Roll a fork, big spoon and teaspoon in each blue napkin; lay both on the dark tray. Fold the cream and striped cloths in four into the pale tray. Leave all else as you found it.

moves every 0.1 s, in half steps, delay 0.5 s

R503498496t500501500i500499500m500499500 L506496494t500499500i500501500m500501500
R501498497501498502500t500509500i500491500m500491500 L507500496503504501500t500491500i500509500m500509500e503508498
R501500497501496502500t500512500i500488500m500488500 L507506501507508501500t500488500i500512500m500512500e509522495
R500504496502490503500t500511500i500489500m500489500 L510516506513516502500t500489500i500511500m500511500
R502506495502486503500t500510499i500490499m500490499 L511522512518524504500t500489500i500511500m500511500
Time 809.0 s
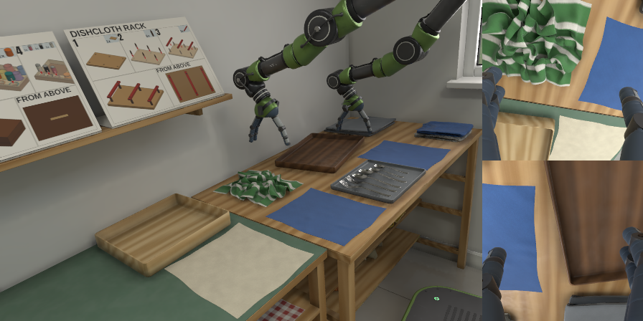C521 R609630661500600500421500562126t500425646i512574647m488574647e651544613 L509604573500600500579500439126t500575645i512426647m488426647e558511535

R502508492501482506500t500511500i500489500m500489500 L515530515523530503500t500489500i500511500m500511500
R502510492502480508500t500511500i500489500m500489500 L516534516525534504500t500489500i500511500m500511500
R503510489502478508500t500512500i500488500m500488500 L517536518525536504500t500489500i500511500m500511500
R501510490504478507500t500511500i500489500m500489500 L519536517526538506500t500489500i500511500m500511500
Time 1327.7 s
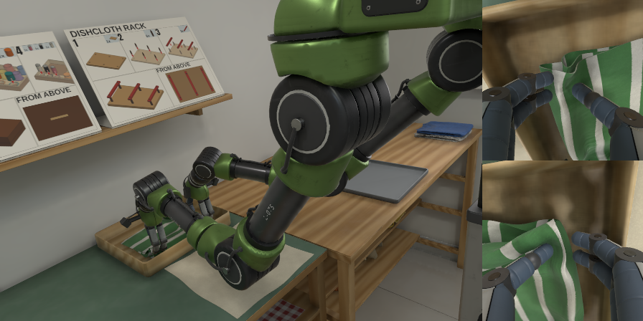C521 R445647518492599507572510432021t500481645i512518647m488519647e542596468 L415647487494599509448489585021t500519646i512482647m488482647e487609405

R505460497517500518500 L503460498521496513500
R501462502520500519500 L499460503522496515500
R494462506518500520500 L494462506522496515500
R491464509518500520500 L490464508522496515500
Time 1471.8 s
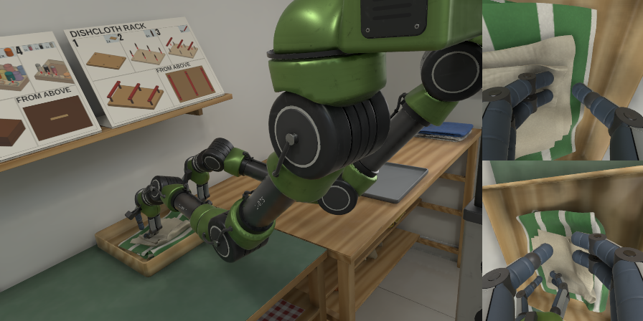C521 R440631525469591526569541440020t500480645i512518647m488518646e547608467 L400648513468591525428459557021t500519646i512482647m488482647e483603420

hold
hold
hold
L502500499
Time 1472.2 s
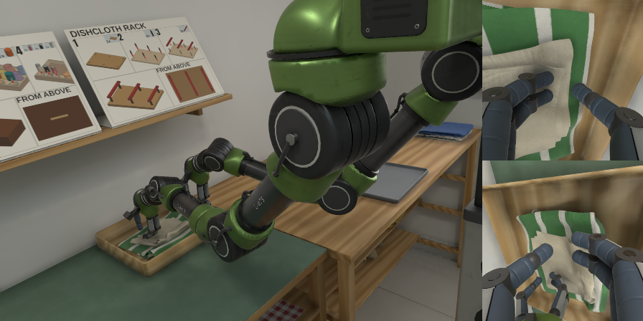C521 R440631525469591526569541440020t500480645i512518647m488518646e547608467 L399648513468591525428459557021t500519646i512482647m488482647e483603420

hold
L502502499
hold
L503500501
L503500501
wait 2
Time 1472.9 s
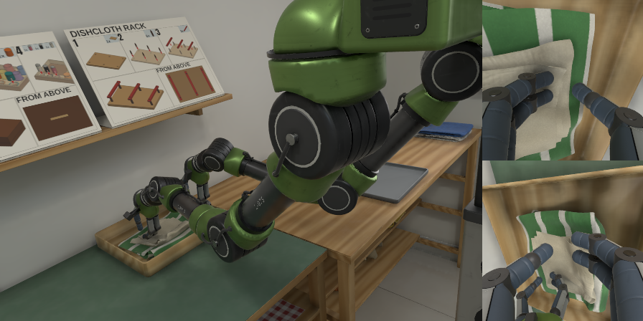C521 R440631525469591526569541440020t500480645i512518647m488518646e547608467 L399648513468591525428459557021t500519646i512482647m488482647e483603420

hold
L501498497
L500498496
L497498495
L494498494
L493498492
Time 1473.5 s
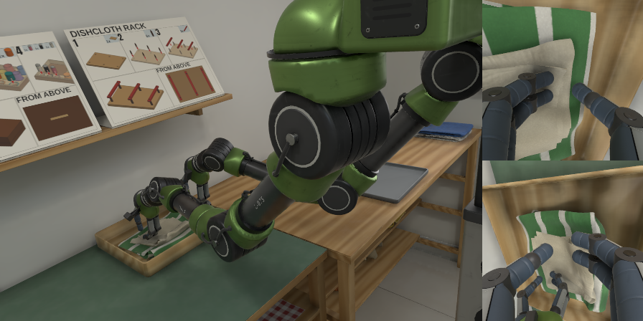C521 R440631525469591526569541440020t500480645i512518647m488518646e547608467 L399649513468591525429459557021t500519646i512482646m488482647e482603420

L492498493
L493498492
L493498492
L494496494
L494496494
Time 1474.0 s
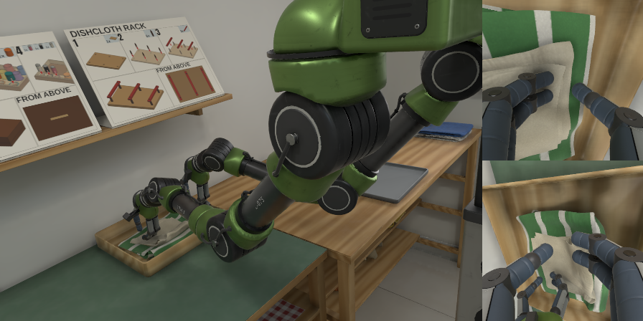C521 R440631525469591526569541440020t500480645i512518647m488518646e547608467 L399649513468591525429459557021t500519646i512482647m488482647e482603420

hold
hold
hold
hold
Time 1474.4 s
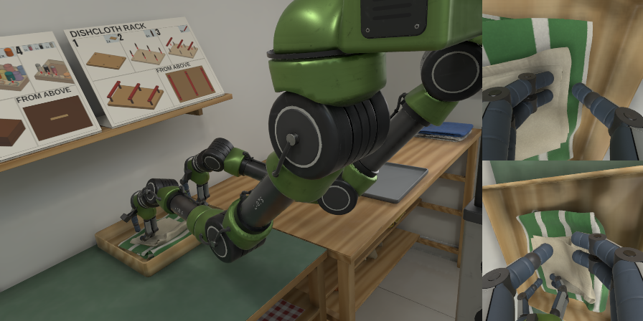C521 R440631525469591526569541440020t500480645i512518647m488518646e547608467 L397649512468591525429459557021t500519646i512482646m488482647e482603419

L502498499
L501498497
L498498497
L497498495
L494498494
L494498494
L493498492
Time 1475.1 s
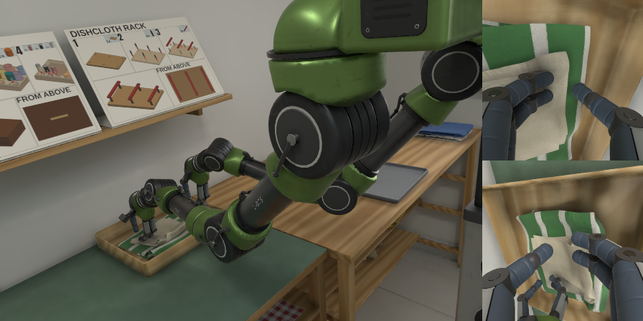C521 R440631525469591526569541440020t500480645i512518647m488518646e547608467 L397649511468591525429459557021t500519646i512482646m488482647e481603419

L494498494503500501500
L496498493
L497498495
hold
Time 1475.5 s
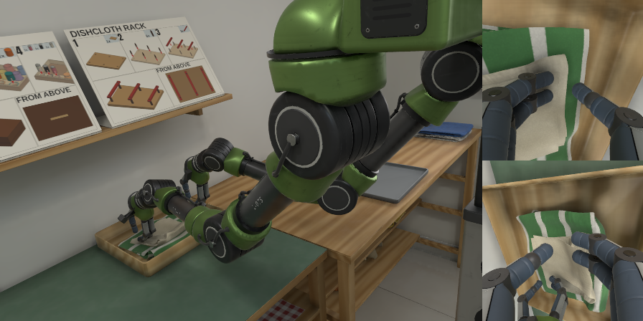C521 R440631525469591526569541440020t500480645i512518647m488518646e547608467 L396649511468591525429459557021t500519646i512482646m488482647e481603419

hold
hold
L502488499
L502478499
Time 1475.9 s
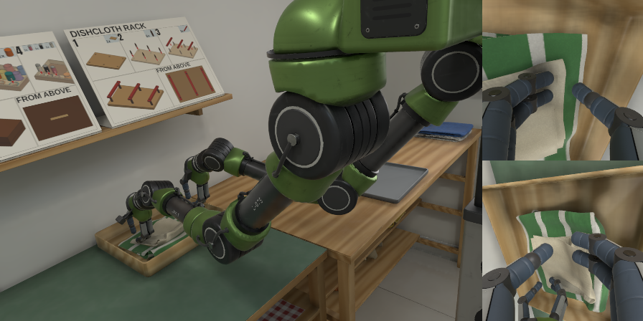C521 R440631525469591526569541440020t500480645i512518647m488518646e547608467 L395649510468591526429459557021t500519646i512482646m488482647e480603418

L502466499
L503458498
L506454494
L509454491
L516454484497500499500
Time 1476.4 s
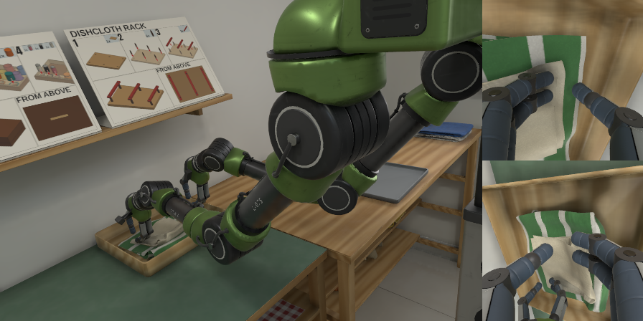C521 R440631525469591526569541440020t500480645i512518647m488518646e547608467 L394648510468591526429459556021t500519646i512482647m488482647e480603418

L521456477
L529458470
L532462464
L540466457500502500500
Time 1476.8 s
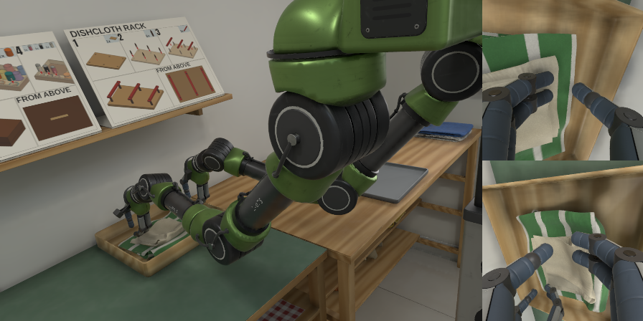C521 R440631525469591526569541440020t500480645i512518647m488518646e547608467 L394642509468591526429459556021t500519646i512482647m488482647e480603418

L543468451
L548474446
L549480445
L544486452
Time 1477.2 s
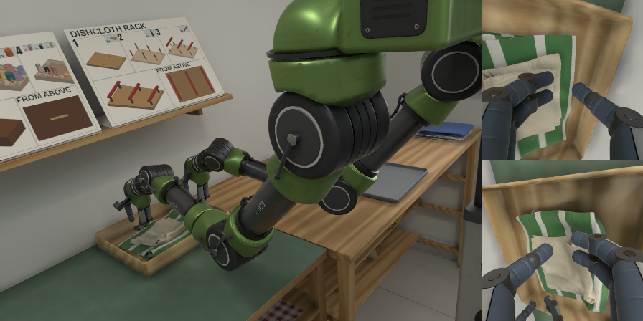C521 R440631525469591526569541440020t500480645i512518647m488518646e547608467 L398636506468591525428459557021t500519646i512482647m488482647e482605416

L538492461
L525494475
hold
hold
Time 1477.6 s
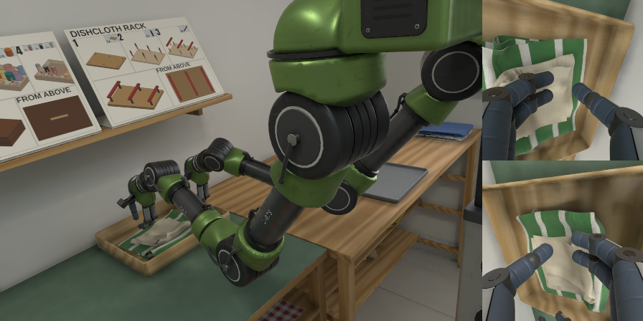C521 R440631525469591526569541440020t500480645i512518647m488518646e547608467 L404631498468591526429459557021t500519646i512482646m488482647e487611410

hold
hold
R505494497t500492500i500509500m500509500 L504494495t500508500i500492500m500492500
R510490492t500483500i500517500m500517500 L508490493t500516500i500484500m500483500
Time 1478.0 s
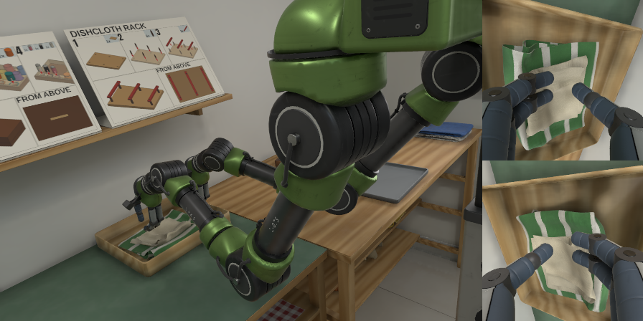C521 R440631525469591526569541440020t500480645i512518647m488518646e547608467 L410630492468591526429459557021t500519646i512482647m488482647e491616405

R514484488t500476500i500524500m500524500 L512486489t500523500i500477500m500476500
R517480486t500474500i500527500m500527500 L516482487t500526499i500473500m500473499
R521476484t500473500i500528500m500528500 L521478484t500527499i500472500m500472499
R522474483t500474500i500528499m500526500 L522476483t500527499i500472499m500473499
R523474480t500476499i500524499m500524499 L524476482t500522500i500478500m500475499
